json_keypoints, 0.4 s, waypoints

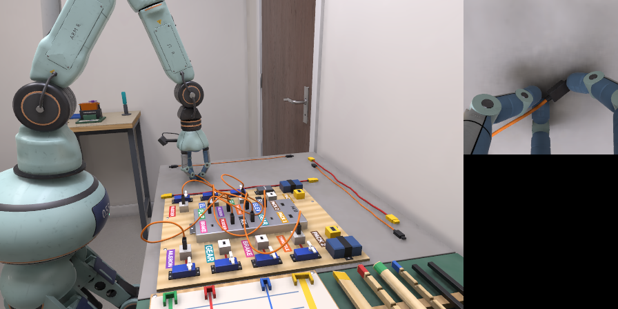R 325 48 15, 0 0 -100, 69 72 0, 20, tips 0 -8 146, 32 19 147, -7 4 146. Base. Camera 302 -831 367, 15 94 -31, 98 -17 -4
{"arm": {"points": [325.2, 47.8, 134.8, 311.4, 33.9, 14.7, 338.9, 62.5, 14.8], "thumb": [0.0, -8.1, 146.4], "index": [31.7, 19.0, 146.6], "middle": [-7.3, 4.2, 146.4]}, "base": [0.0, 0.0, 0.000]}

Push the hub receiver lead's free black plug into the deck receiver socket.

{"arm": {"points": [327.3, 32.2, 146.5, 310.1, 31.5, 26.0, 339.0, 60.2, 28.6], "thumb": [0.0, -7.0, 146.2], "index": [34.9, 19.0, 147.8], "middle": [-6.7, 3.6, 146.5]}, "base": [-0.5, -0.2, 0.000]}
